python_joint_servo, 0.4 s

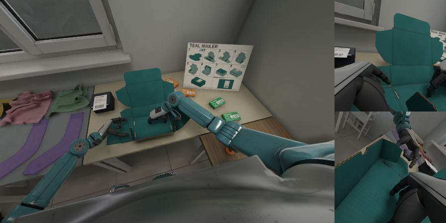R joints 36 12 -42 75 57 -67 -52, 459 -29 16, 1 1 -100, 14 99 1, 54, tips 16 -1 124, 15 92 125, 6 44 72. L joints 6 36 -26 92 89 -24 -2, 450 152 47, 6 -80 -59, -99 0 -11, 50, tips 15 -2 125, 15 -90 126, 7 -44 74. Torso joints 352. Base. Head -13 56. Camera 121 -16 617, 55 -12 -82, -22 -98 0
right.servo_j([0.624, 0.211, -0.726, 1.314, 0.991, -1.175, -0.915])
right.gripper.move(0.054)
right.move_thumb(0.016, -0.001, 0.124)
right.move_index(0.015, 0.092, 0.125)
right.move_middle(0.006, 0.044, 0.072)
left.servo_j([0.112, 0.625, -0.455, 1.610, 1.561, -0.419, -0.037])
left.gripper.move(0.050)
left.move_thumb(0.015, -0.002, 0.125)
left.move_index(0.015, -0.090, 0.126)
left.move_middle(0.007, -0.044, 0.074)
torso.move(0.352)
base.move(0.000, 0.000, 0.000)
head.move(-0.220, 0.971)

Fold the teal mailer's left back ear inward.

right.servo_j([0.618, 0.208, -0.728, 1.285, 0.992, -1.160, -0.936])
right.gripper.move(0.050)
right.move_thumb(0.015, 0.003, 0.124)
right.move_index(0.015, 0.092, 0.126)
left.servo_j([0.284, 0.755, -0.540, 1.708, 1.136, -0.687, 0.552])
left.gripper.move(0.049)
left.move_thumb(0.016, -0.003, 0.125)
left.move_index(0.015, -0.091, 0.126)
